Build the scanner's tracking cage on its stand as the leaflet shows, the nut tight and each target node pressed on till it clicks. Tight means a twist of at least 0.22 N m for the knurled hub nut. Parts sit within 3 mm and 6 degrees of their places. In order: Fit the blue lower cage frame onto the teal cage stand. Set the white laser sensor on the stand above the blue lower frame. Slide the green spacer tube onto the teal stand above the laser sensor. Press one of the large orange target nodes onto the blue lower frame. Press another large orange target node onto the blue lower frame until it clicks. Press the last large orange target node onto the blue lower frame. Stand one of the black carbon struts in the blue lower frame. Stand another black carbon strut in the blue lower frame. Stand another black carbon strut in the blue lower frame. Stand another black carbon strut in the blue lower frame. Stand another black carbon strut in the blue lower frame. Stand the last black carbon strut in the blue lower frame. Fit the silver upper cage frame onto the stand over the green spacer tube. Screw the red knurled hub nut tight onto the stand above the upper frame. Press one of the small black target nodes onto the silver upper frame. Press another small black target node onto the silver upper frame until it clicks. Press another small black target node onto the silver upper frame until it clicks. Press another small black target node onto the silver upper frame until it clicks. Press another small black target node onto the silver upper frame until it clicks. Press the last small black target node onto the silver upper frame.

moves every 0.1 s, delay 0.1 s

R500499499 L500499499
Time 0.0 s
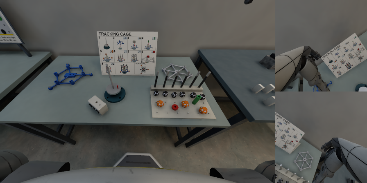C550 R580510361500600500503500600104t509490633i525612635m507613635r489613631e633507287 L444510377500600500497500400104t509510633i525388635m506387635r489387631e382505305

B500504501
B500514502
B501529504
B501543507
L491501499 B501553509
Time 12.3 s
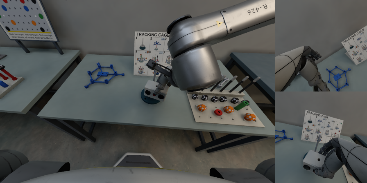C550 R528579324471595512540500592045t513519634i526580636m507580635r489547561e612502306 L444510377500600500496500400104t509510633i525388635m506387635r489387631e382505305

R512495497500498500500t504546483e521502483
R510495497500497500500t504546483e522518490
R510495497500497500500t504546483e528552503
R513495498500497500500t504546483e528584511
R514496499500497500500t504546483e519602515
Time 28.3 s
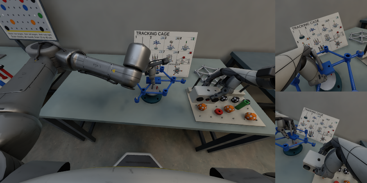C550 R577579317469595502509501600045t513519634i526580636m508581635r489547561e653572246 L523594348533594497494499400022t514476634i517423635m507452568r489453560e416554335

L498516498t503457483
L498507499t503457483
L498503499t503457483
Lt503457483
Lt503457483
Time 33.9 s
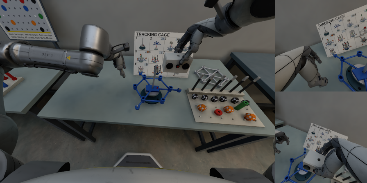C550 R538549341469595501509502600045t513519634i526580635m507581635r489547561e626539307 L478579355523597502511500401035t513484634i516413636m507453580r489457571e379534313

R466495519t507547483 L450476501499493504500e473480467
R477502513t507546483 L450475499499493504500e474481465
R488505506t507546483 L450476497499493505500e476481464
R497505501t507546483 L450476495499493506500
R501502499t507547483 L451475494499493505500
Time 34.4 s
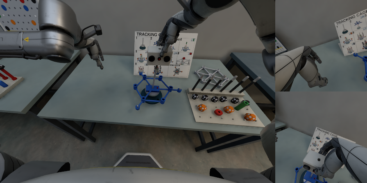C550 R525549348469595502509501600045t513519634i526580635m507581635r489547561e617539315 L452567356516599503523500403035t513484634i516413636m507453580r489457571e365524293

R501500499t507547483 L451475493499493505500
Rt507547483 L450476492499493505500
Rt507546483 L450477491498492505500
Rt507546483 L450477489498492505500
Rt507547483 L452476488498493505500
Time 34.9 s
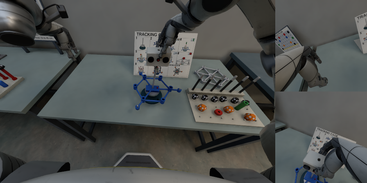C550 R525550349469595502509501600045t513519634i526580635m507581635r489547561e617539316 L425555353508600502536499407035t513484634i516413636m507453580r489457571e357518273

Rt507547483 L453477488499493504500
Rt507547483 L458480489499494504500
Rt507546482 L466483491499495504500
Rt507546482 L477488494499497503500
Rt507546483 L487492496499498502500
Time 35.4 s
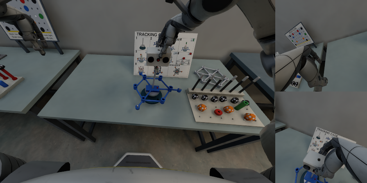C550 R525550349469595502509501600045t513519634i526580635m507581635r489547561e617539316 L403545348501600501545500411035t513484634i516413636m507453580r489457571e354516259

Rt507546483 L494495497
Rt507546483 L497497498
Rt507546483
Rt507546483
Rt507546483
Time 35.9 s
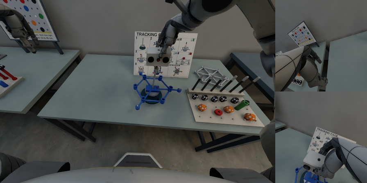C550 R525550349469595502509501600045t513519634i526580635m507581635r489547561e617539316 L400544347500600500546500411035t513484634i516413636m507453580r489457571e354516258

Rt507546483
Rt507546483
Rt507546483
R502498498t507546483 L502498498
R503498498t507546483 L503498498
Rt507546483
Rt506546483 L502499499
Rt506546483
Rt506546483
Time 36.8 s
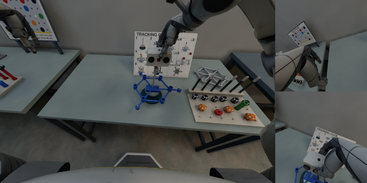C550 R526550348469595502509501600045t513519634i526580635m507581635r489547561e617539315 L401544347500600500546500411035t513484634i516413636m507453580r489457571e354516259

R501500499t506546483
R502503498500500501500t506546483
R502506498500500502500t506546483
R502508498t506546483
R501510499t506546483
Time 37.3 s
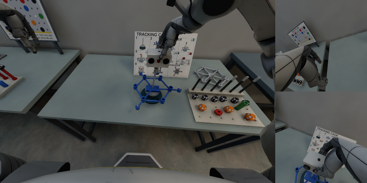C550 R526552348467594502509501600045t513519634i526580635m507581635r489547561e619542315 L401544347500600500546500411035t513484634i516413636m507453580r489457571e354516259

R501513499t506546483
R501518499t506546483
R501526498t506546483
R501532498t506546483
R501534499t506546483
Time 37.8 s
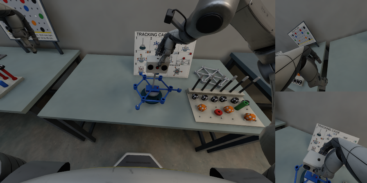C550 R526563348467594502509501600045t513519634i526580636m507581635r489547561e621549313 L401544347500600500546500411035t513484634i516413636m507453580r489457571e354516259

R502534499t506546483
R501534498t506546483
R501532498t506546483
R501527499t506546483
R501521499t506546483
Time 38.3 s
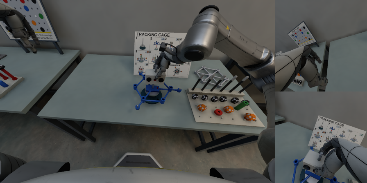C550 R526582348467595502509501600045t513519634i526580635m507581635r489547561e623559310 L401544347500600500546500411035t513484634i516413636m507453580r489457571e354516259

R501514499t506546483
R501508498t506546483
R501504498t506546483
Rt506546483
Rt506546483
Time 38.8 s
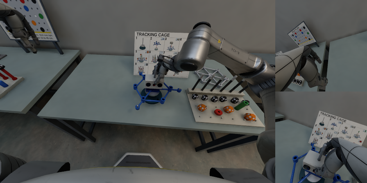C550 R526588348467594502509501600045t513519634i526580636m507581635r489547561e624562309 L401544347500600500546500411035t513484634i516413636m507453580r489457571e354516259

Rt506546483
Rt506546483
Rt506546483
R501500499t506546483
R501504500500501500500t506546483
R501508499t506546483e498510499
R501508499t506546483
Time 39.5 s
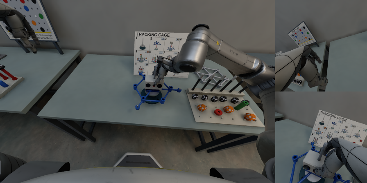C550 R526591349468595502510501600045t513519634i526580636m507581635r489547561e624564309 L401544347500600500546500411035t513484634i516413636m507453580r489457571e354516259

R501506499t506546483
R501503499t506546483
R501501499t506546483
Rt506546483
Rt506546483
Rt506546483
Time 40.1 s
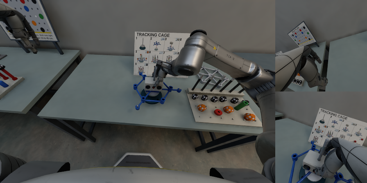C550 R526593349467595502510501600046t513519634i526580636m507581635r489547561e624566308 L401544347500600500546500411035t513484634i516413636m507453580r489457571e354516259

Rt506546483
R500500499t503525495i499488498m499488497
Rt500501500i500499500m500499500
Rt500499500i500501500m500501500
hold
Rt500500499i500501500m500501500
R501499499
Rt499496500i500505500m500504500
Rt499494500i499508500m500508500r500498505
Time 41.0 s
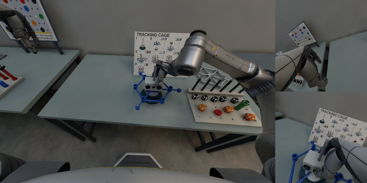C550 R526593349467595502510501600052t513515633i526584636m507584636r489547561e624566309 L401544347500600500546500411035t513484634i516413636m507453580r489457571e354516259

Rt499493500i500510499m500510499r500499506
Rt499495500i500507500r500499506
Rt500498500i500503500m499503500r500499505
Rm499500500r500498505
Ri500499500
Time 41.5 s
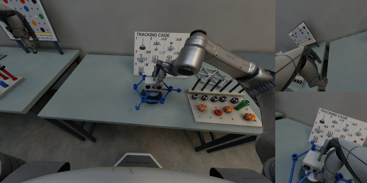C550 R526593349467595502510501600069t512508634i526594636m507593635r489544570e624566309 L401544347500600500546500411035t513484634i516413636m507453580r489457571e354516259

hold
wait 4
R504492498
R509483498
R517474498
R524469497
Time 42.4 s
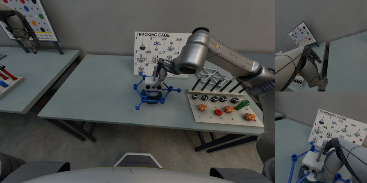C550 R528589348467595502510501600068t512509634i526593636m507593635r489543571e626562307 L401544347500600500546500411035t513484634i516413636m507453580r489457571e354516259

R522466497
R516466498
R509474498
R504483499
R501490499
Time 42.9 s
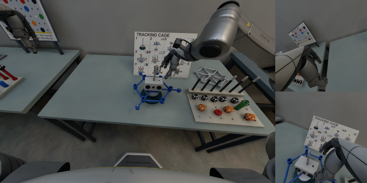C550 R536574348467594502510501600068t512509634i526593636m507593635r489543571e631553303 L401544347500600500546500411035t513484634i516413636m507453580r489457571e354516259

hold
R501498499
hold
hold
R500499499
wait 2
R501498499 L501498499
R501494499e499498501 L501494499e501494502
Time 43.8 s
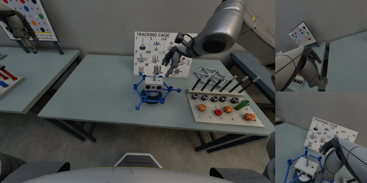C550 R536572348467595502510501600068t512509634i526593636m507593635r489543571e631552303 L401544347500600500546500411035t513484634i516413636m507453580r489457571e354516259

R501489499e499492501 L501488499e501488502
R500483499e499485501 L500482498e500483502
R500478498e499479500 L500477498e500479502
R500473498e499475501 L500473498e501476503
R501471499e499475501 L501471499e501477504
